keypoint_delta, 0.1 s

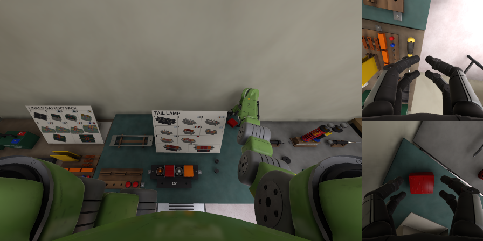R 391 766 499, 0 100 -1, 58 -1 -82, 76, tips 19 -47 146, 18 46 147, -18 46 146, -18 -47 146. L -587 690 -12, -15 99 0, 14 3 -99, 10, tips 18 13 146, 18 -13 146, -18 -13 146, -18 13 146. Base. Head 0 57. Camera 814, 0 84 54, 100 0 0

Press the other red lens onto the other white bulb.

R498519499495498506500500499t500500500i500500500m500500500r500501500 L500500500499500505501500496t500500500i500500500m500501500r500500500 E500499
